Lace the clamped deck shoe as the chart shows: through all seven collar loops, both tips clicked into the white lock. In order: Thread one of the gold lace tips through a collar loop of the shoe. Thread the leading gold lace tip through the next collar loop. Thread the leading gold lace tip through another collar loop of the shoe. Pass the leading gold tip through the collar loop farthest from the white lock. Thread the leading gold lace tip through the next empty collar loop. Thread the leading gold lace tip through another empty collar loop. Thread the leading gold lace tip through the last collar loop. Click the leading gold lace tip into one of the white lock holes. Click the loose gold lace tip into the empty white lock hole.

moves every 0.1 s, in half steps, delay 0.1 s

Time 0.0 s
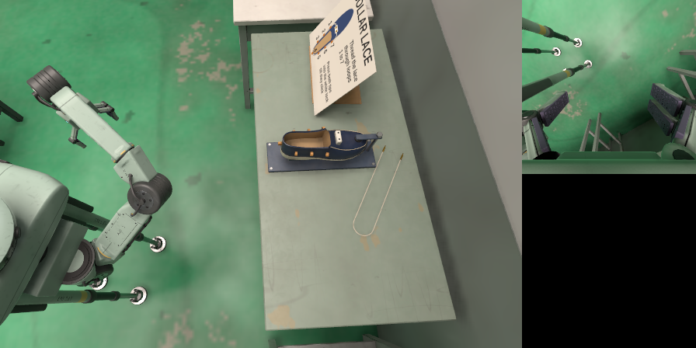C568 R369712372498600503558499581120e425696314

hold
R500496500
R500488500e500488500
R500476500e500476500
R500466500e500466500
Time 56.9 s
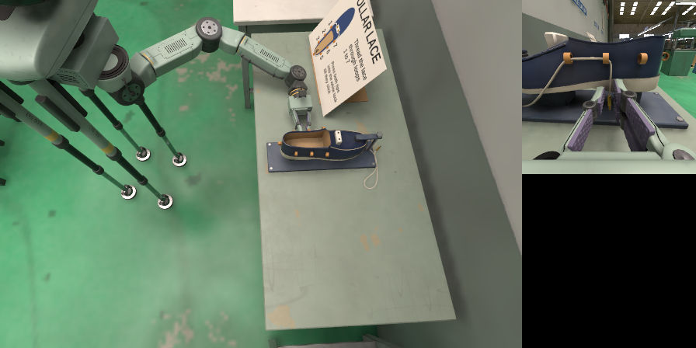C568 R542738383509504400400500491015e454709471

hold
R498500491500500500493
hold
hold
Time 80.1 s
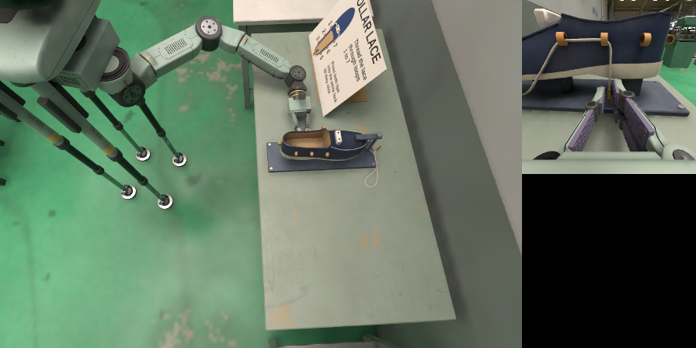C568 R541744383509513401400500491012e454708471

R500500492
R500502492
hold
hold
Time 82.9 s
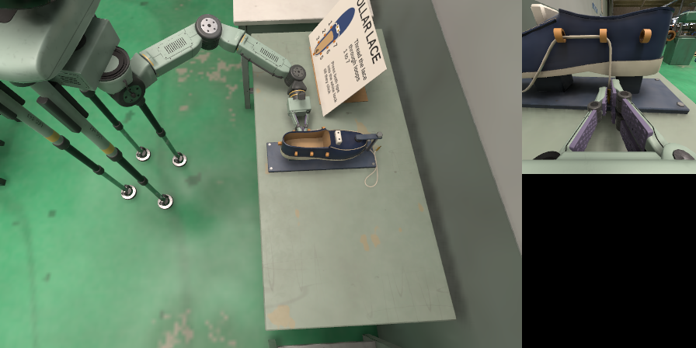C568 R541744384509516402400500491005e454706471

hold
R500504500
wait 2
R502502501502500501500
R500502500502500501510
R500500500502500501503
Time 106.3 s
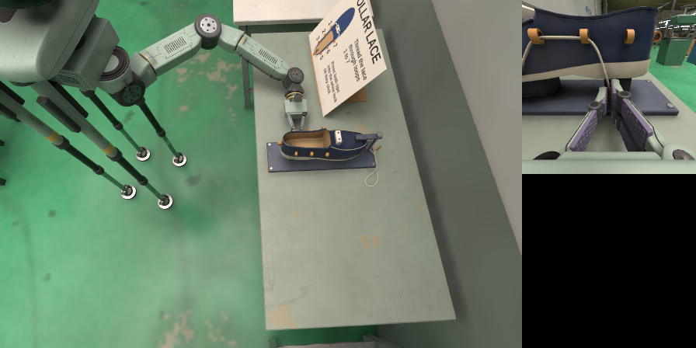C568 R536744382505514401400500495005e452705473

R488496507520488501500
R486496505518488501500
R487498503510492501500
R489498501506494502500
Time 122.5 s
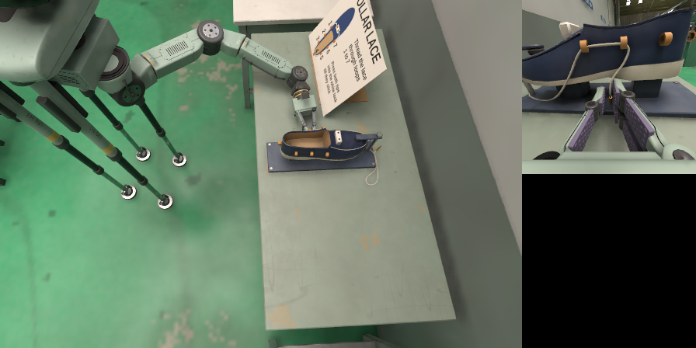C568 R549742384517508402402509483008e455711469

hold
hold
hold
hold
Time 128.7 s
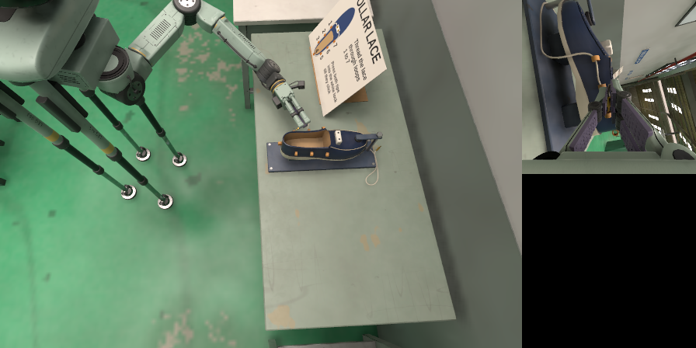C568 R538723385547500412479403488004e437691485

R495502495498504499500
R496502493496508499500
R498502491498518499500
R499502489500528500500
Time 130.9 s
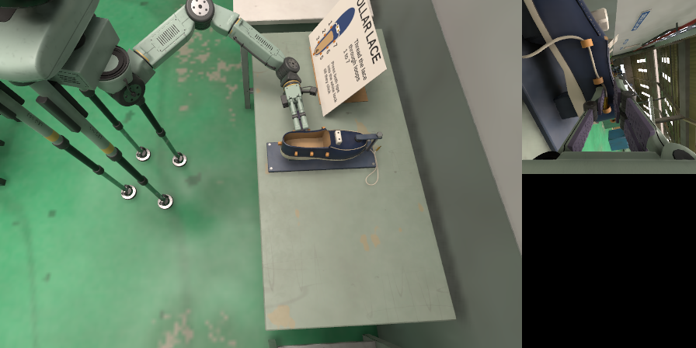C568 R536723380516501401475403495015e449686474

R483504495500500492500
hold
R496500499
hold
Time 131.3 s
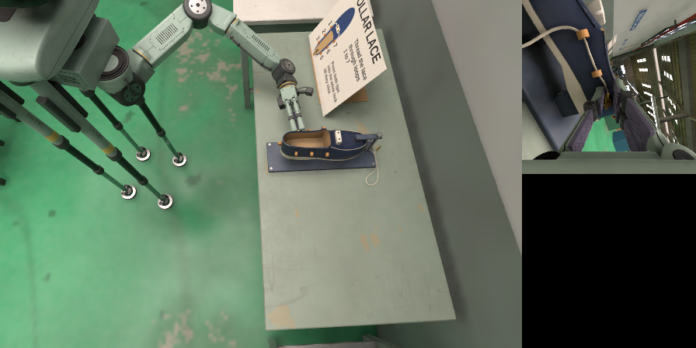C568 R534723380517500401471405495015e448687475

hold
hold
hold
hold
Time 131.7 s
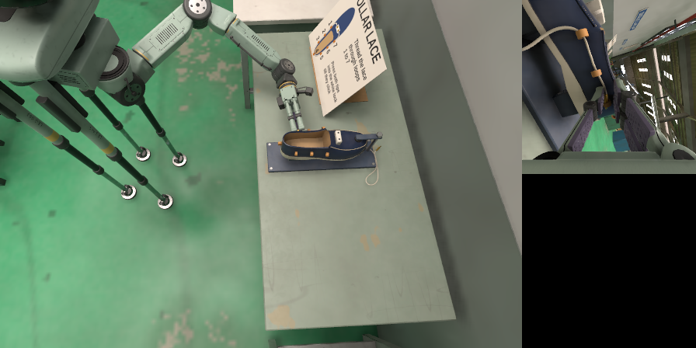C568 R533723380517500401471404495015e448687475

hold
hold
hold
R496500499504500486503
R492500500505500474506
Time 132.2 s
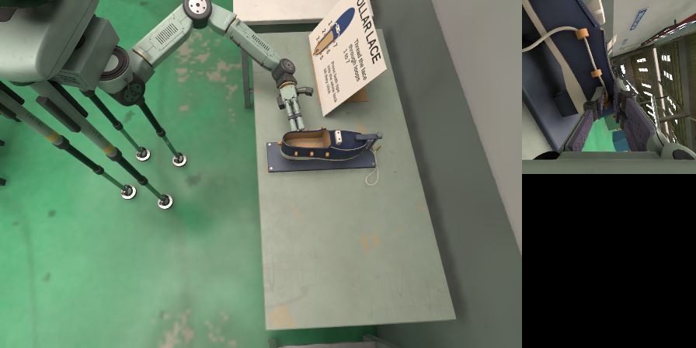C568 R533723380517501401467406494016e447687476

R490500499505500472500
R494502498505500472500e494506507
R496502499505500474500
R496502499503500474504
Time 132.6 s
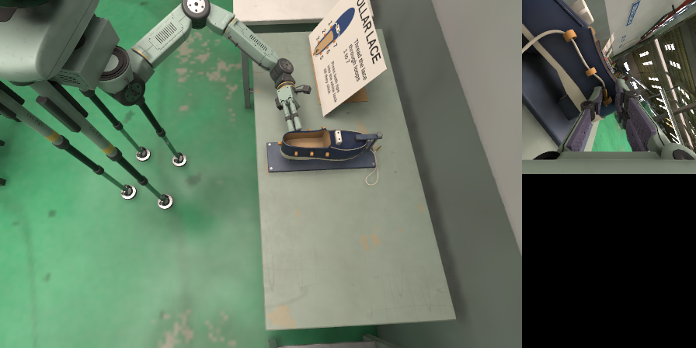C568 R532723380517501402451414490021e446689478

R494502498504500470500
R492502498504500468500
R492502498505500466500e494510507
R492502498507500467504e497510505
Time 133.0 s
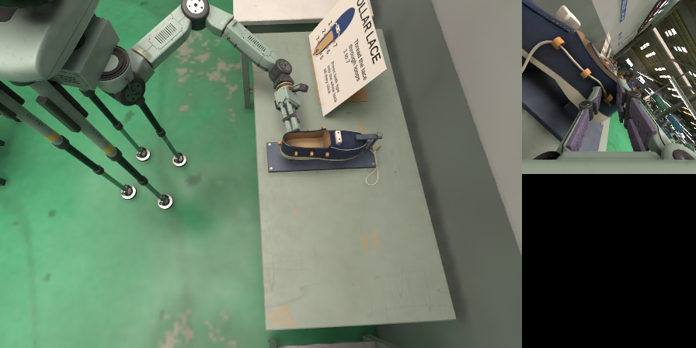C568 R530724380518500402432427488025e444692480

R493502496507500467500e494512507
R493504496505502466500
R493504496505502466500
R493502496504502468500
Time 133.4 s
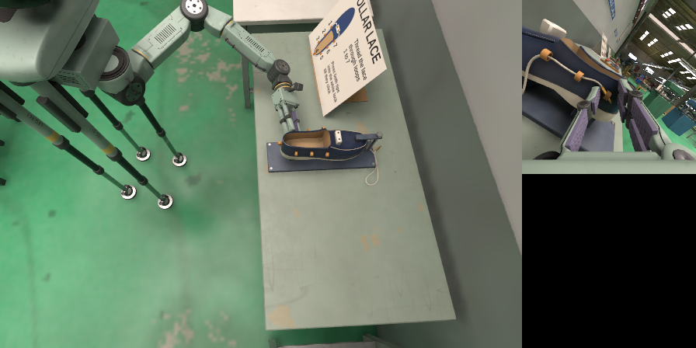C568 R529724379517501402416447485029e443696481

R493500496503500480500
hold
R495498497
hold
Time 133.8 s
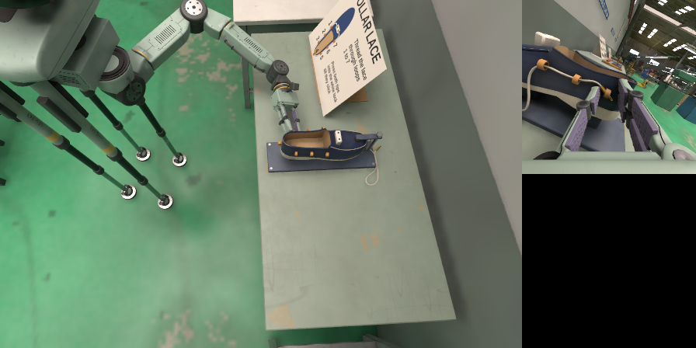C568 R529725380519501402411458483030e442697482

hold
R499502498501504488500
R501504498504504476500
R502506501505502472500
R501506502504500470500
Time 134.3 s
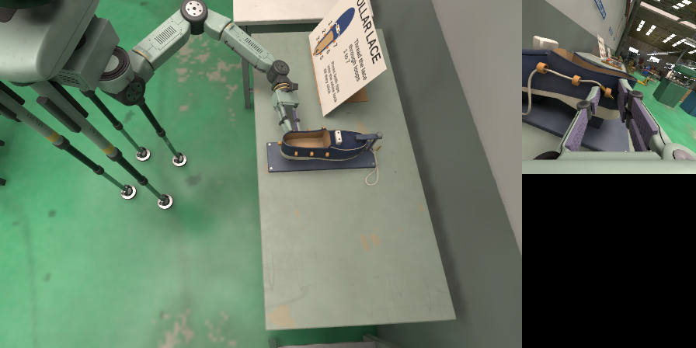C568 R529725380517501402406469483029e442700482

R499506504504500470500e497518503
R499506504505500474500
R499504504504500485500
hold
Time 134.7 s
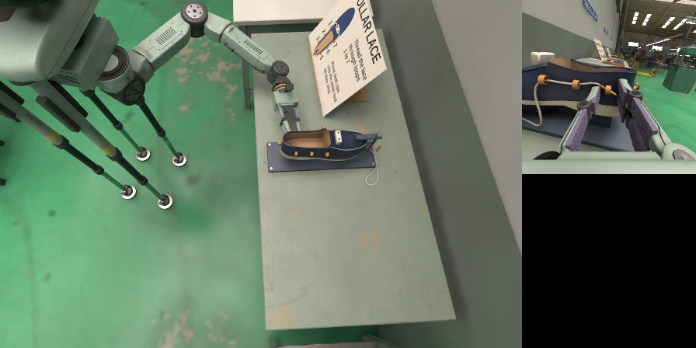C568 R529727380518501402402490482029e441703483

hold
hold
hold
hold
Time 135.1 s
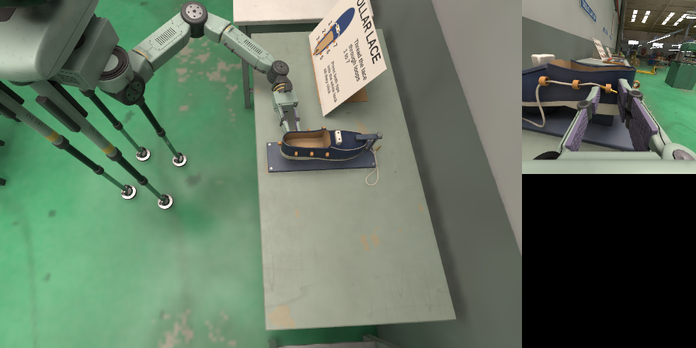C568 R529727380518501402402490482029e441703483

R499500498500500500506
R497500497
R494500498499502498500
R494502500499500496500
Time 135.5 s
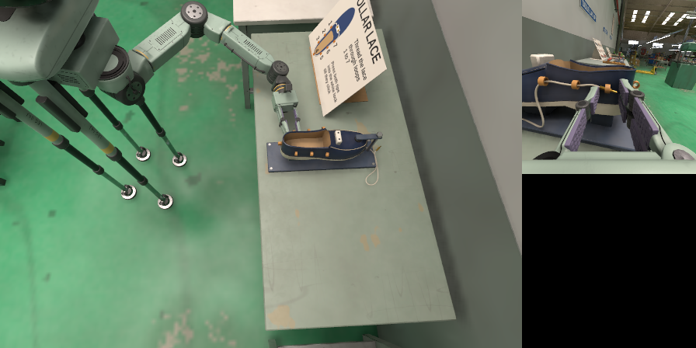C568 R528727380518501402402490482035e441704483

R493502502501500496500
R491500502501500496500
R494500500501500496500
R496502501501500496500
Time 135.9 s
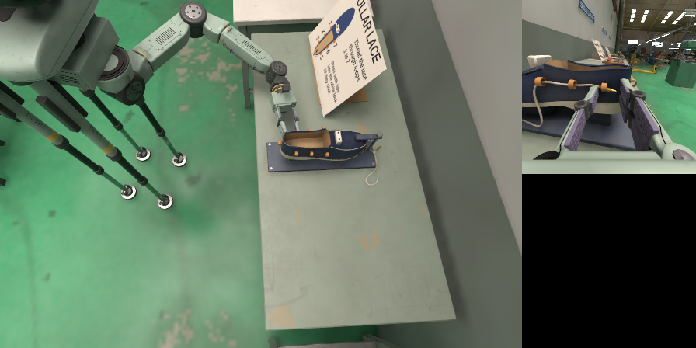C568 R527727380518501402402493482035e440704484

hold
R498502499501500498500
R499506504
R500514508501500496500
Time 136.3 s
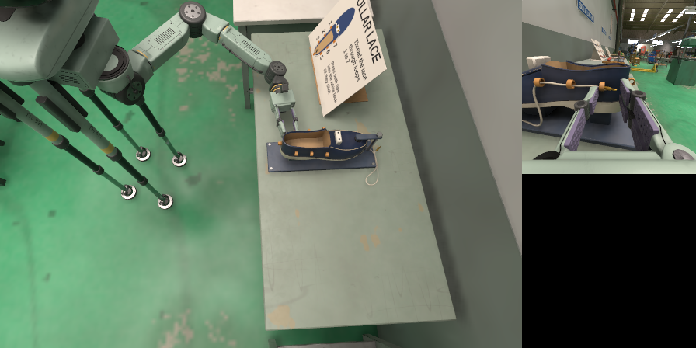C568 R526727381518501402402495482035e439705484

R501516511500500494500
R501516513499500496495
R502518509503500497500
R505520503503500497492
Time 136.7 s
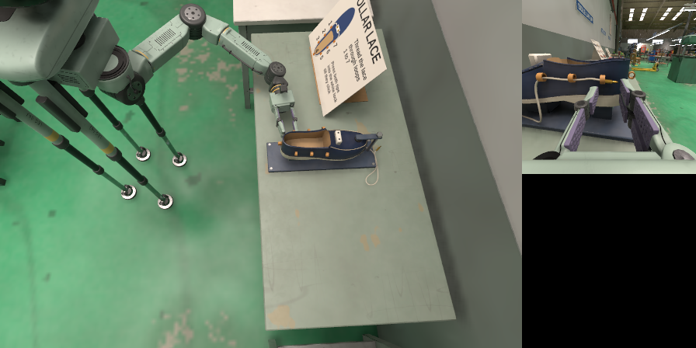C568 R526731383518500402402499482031e438708485

R506516493e510502492
R504510486501500498491
R502502484
R502500486
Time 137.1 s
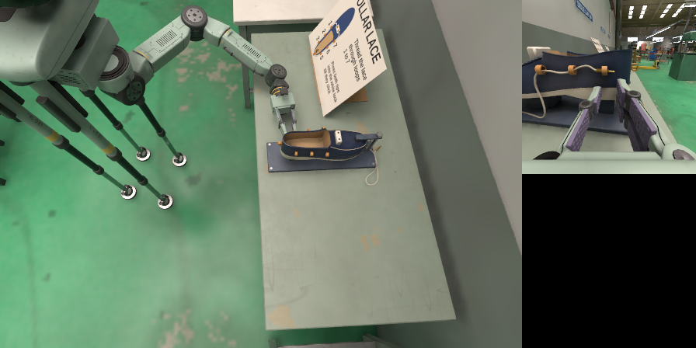C568 R527734381518501402402501482019e440708483

hold
R501500498
R501500498500500500494
hold
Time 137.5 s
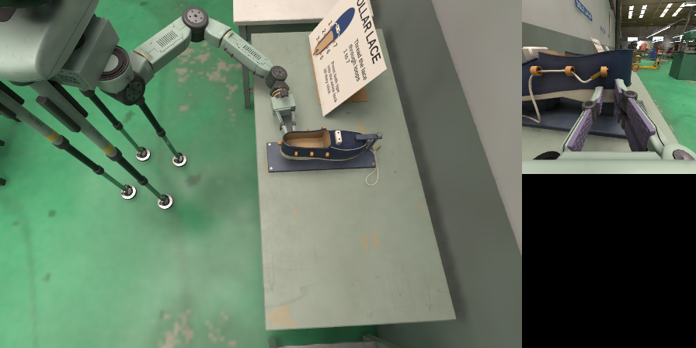C568 R528734380517501402402501483017e441708483

hold
hold
hold
hold
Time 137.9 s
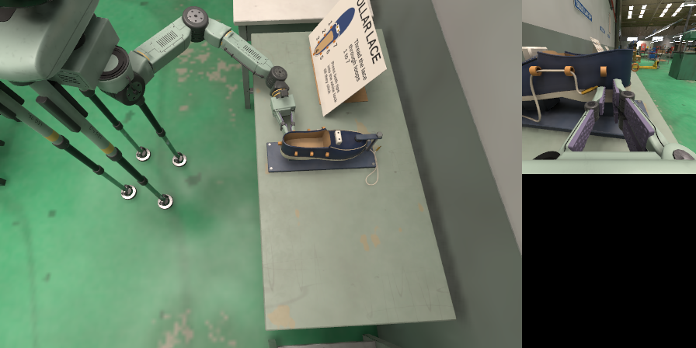C568 R527734380517501402402501483012e441708483

hold
hold
hold
hold
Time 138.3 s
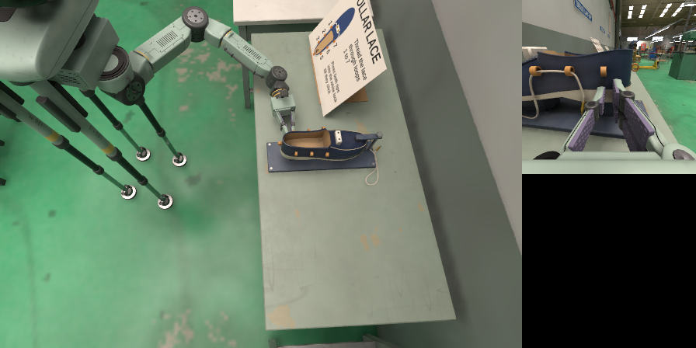C568 R528734380517501402402501483012e441708483

hold
hold
hold
hold
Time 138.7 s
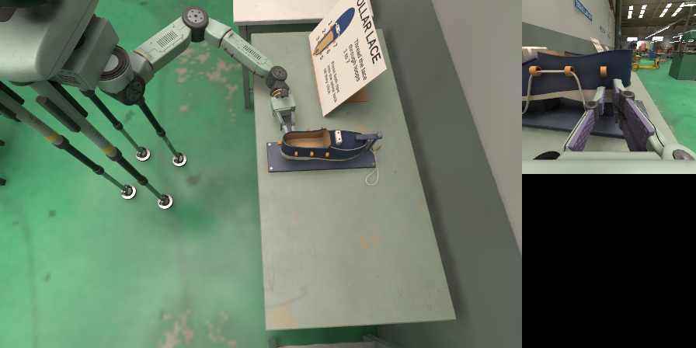C568 R528734380517501402402501483012e441708483

hold
hold
hold
hold
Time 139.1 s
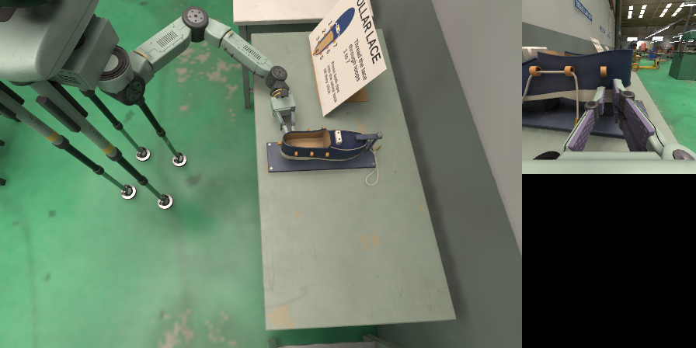C568 R528734380517501402402501483012e441708483

hold
R497498520500500500508
R498498539502500501512
R512500539510504503500
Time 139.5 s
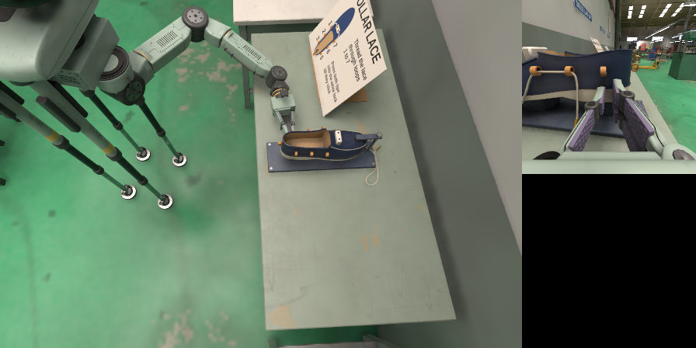C568 R527733383517501402402501483014e439708484

R529500524518510503500
R539498517522512502500
R537498516522510504500
R522498510514506502500
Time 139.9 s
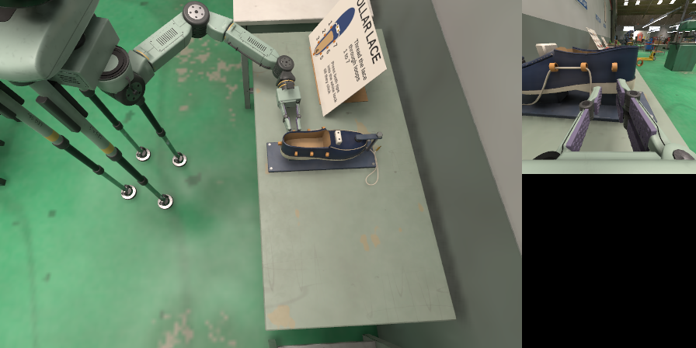C568 R533733388511514402401501489024e446698479

hold
hold
hold
R513516499512498493494e506482491
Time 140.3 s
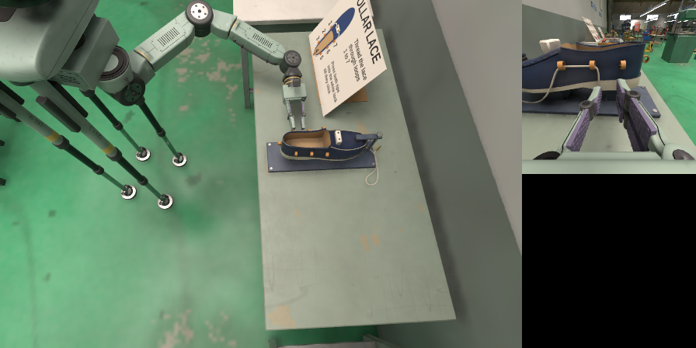C568 R535733389509518402400501491024e447697478

R523534498523498483500e515476483
R526538495528498481500
R524538496528498481500
R515522498518498488500
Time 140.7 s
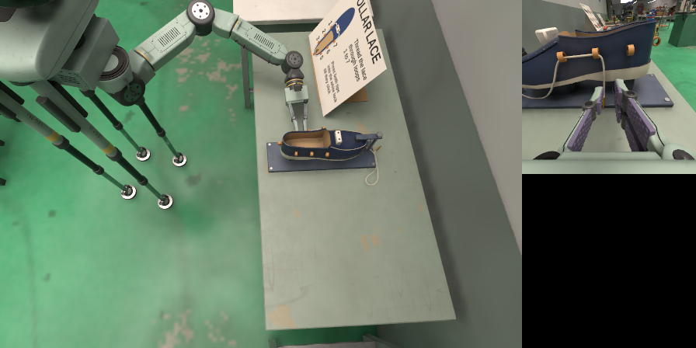C568 R540741388513535407402515491018e450692474

hold
hold
hold
R502504492501500511497
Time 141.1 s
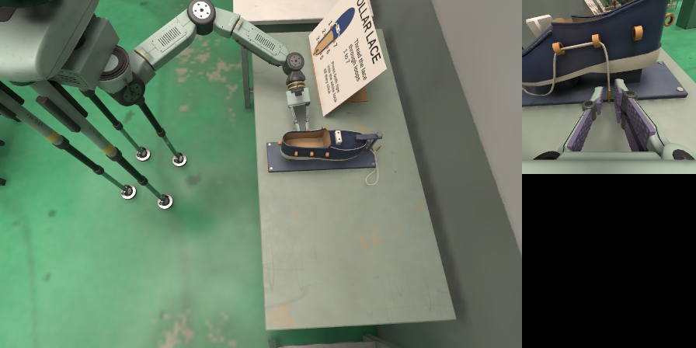C568 R541742388515537408402517491018e451692474

R504506485503498519497
R505506481505498522497
R505506483505500522500
R504506486503500513500
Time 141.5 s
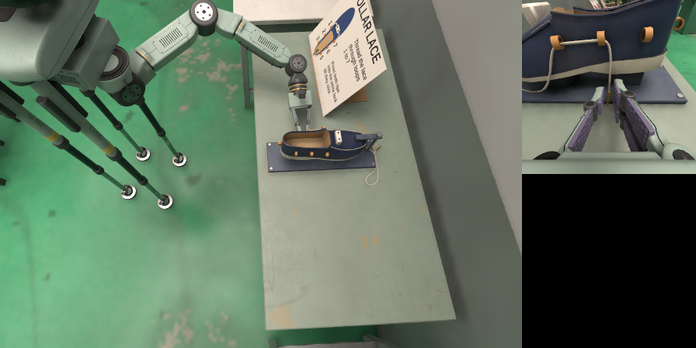C568 R542743385509541409400502491015e455690468

R503504490
R500502492
R500502494
R499502496
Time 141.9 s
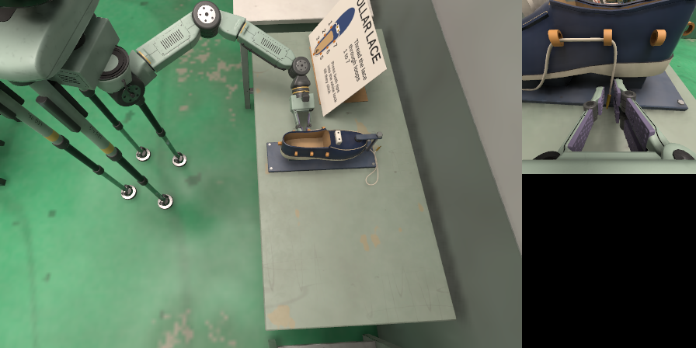C568 R542743383509542409400500491015e456690467

R501502498
hold
hold
R500500500500500500494
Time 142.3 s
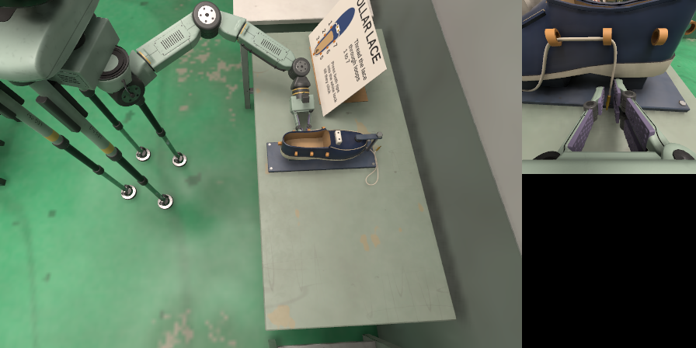C568 R542744383509542409400500491015e456690467

hold
R500498500
hold
R500500500500500500492
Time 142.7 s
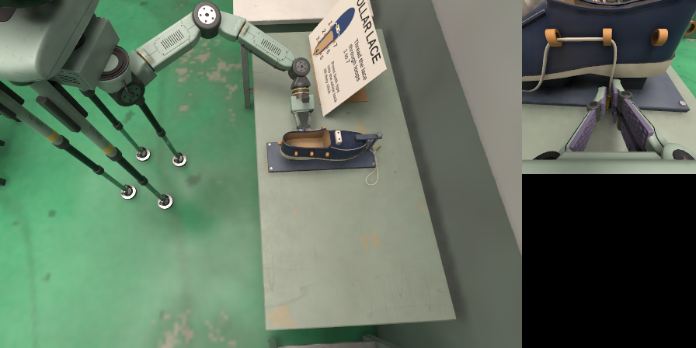C568 R542744383509542409400500491008e456690467

R500500500
hold
hold
hold
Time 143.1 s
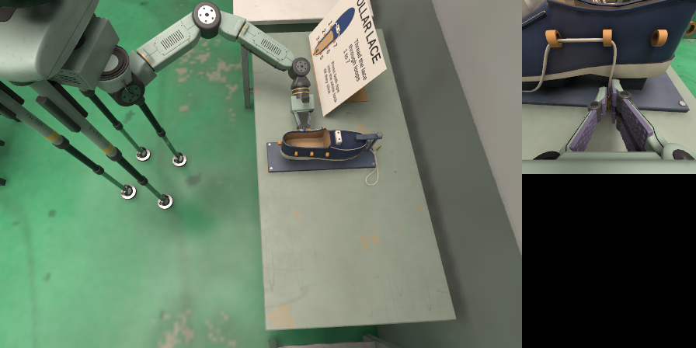C568 R542744383509542409400500491005e456690467

hold
R499496512
R496490522499500502500
R495486519493494512500e489492510
R493486511486488523500
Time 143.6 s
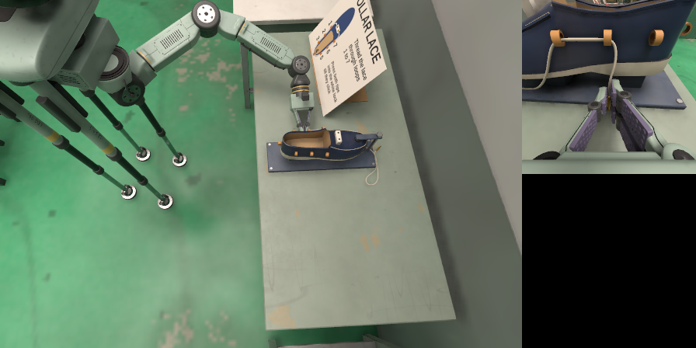C568 R541742386509540409401496489005e455689469

R492488506483484526500
R490488506480484528500
R490488506480484528500
R492488506480486528500
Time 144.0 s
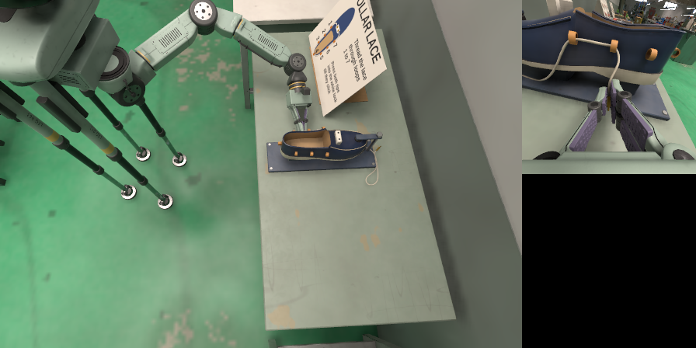C568 R540739387512531406405477480005e451691473

R490488506480486528500
R490488506483484526500
R490488506482484528500
R493488504482486528500e483502516
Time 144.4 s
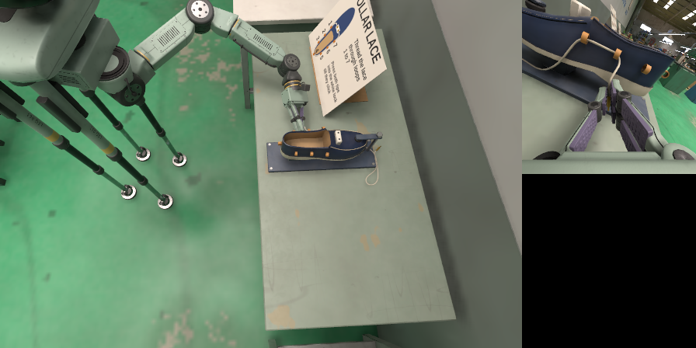C568 R538737388518520404415455474005e447693477

R493488502481486526500e484498514
R496486499483486526500e484502514
R497484497483486526500e481504516
R497482497483484526500
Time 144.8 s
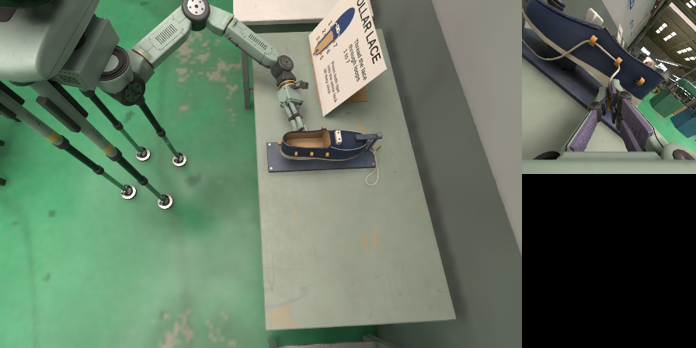C568 R537734388525511404429435474005e443693480

R496482499483484526500
R496482499481486526500
R497484497481486526500
R499484498483484526500
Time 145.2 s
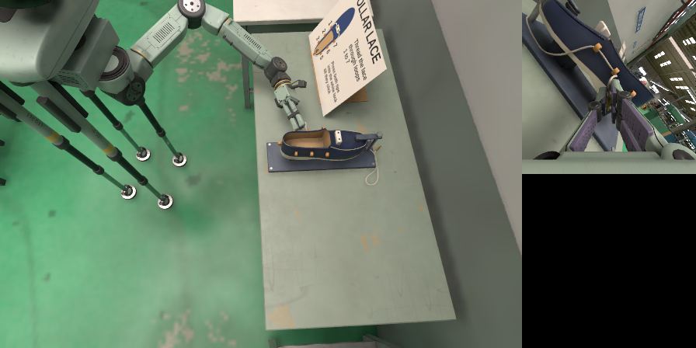C568 R536730388534504406446419477005e439694484

R497482497483484526500
R496482499483486526500
R501482498486488523500
R507482498487490519500
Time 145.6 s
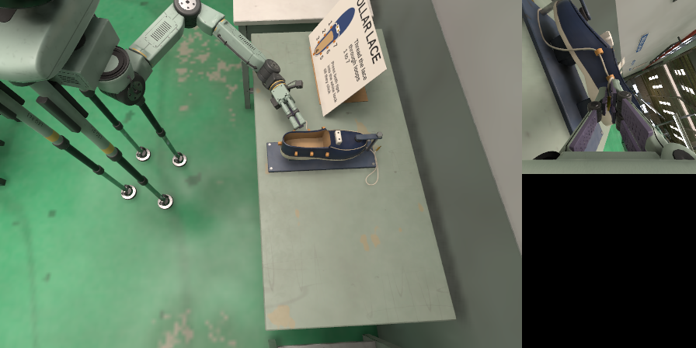C568 R535727387544500410466408483005e435695487

R509480496487490517500e495496503
R507480498490490516500e495496503
R502488499493494511500
hold
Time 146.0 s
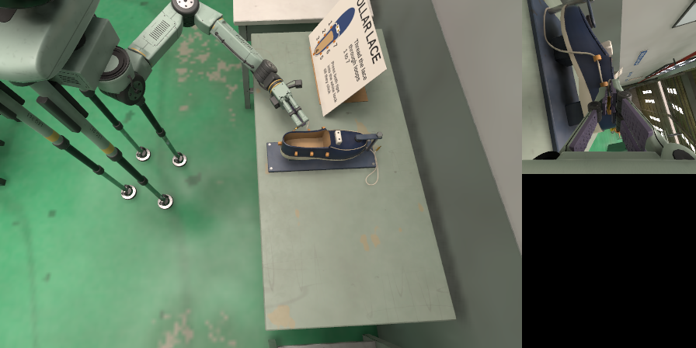C568 R537722387551499414479403489005e434695487

R501500502
hold
hold
hold
